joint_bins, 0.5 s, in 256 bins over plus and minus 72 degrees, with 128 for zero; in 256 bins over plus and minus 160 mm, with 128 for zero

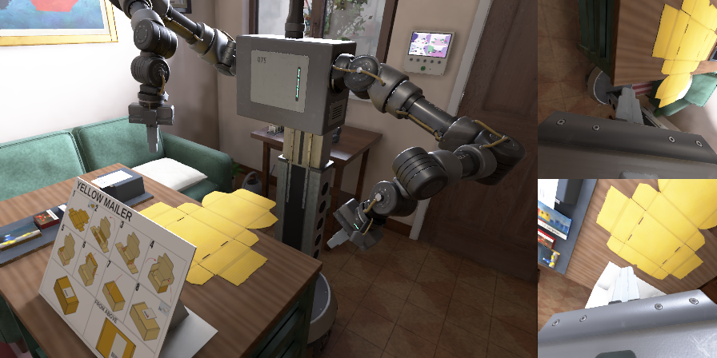R joints 124 19 -126 114 -56 14 -45, 500 -162 284, 11 0 -99, -72 69 -8, 0. L joints 25 70 -32 116 -75 10 118, 362 355 120, -2 -55 -83, -10 -83 55, 0. Torso joints 811. Base. Camera 997 584 629, -73 -51 -46, -58 81 4

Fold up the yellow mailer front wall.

103 142 129 128 124 92 207 0 180 85 57 132 135 108 115 0 128 128 128 128
